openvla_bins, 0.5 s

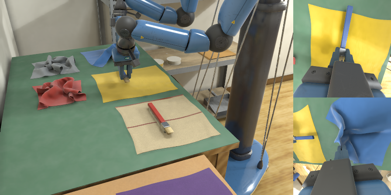R -130 -262 1310, -3 97 24, -35 -23 91, 2. L -86 -91 1093, -7 67 74, 96 -15 24, 20. Base. Camera 1312, -2 -86 -50

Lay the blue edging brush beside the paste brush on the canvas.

140 149 115 148 128 124 0 157 155 70 129 126 127 1 128 128 128
